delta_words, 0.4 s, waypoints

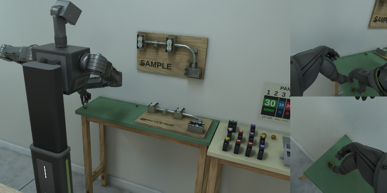R -425 791 1858, 0 100 0, 26 0 97, 27, tips 13 20 105, 20 59 106, 5 60 105, -8 34 55, -18 32 50. L -487 649 1903, 68 70 -22, -44 14 -89, 64, tips 13 -1 104, 18 -78 105, 3 -77 105, -11 -78 102, -23 -79 90. Base. Camera 1717, 1 36 93, 100 -3 0

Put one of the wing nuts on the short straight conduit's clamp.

R right 1 down 33 near 1 tipaway 0t500500500i500500500m500500500r500500500l500500500 L right 0 tipaway 0 close 1t500500500i500500500m500500500r500500500l500500501 B500500500
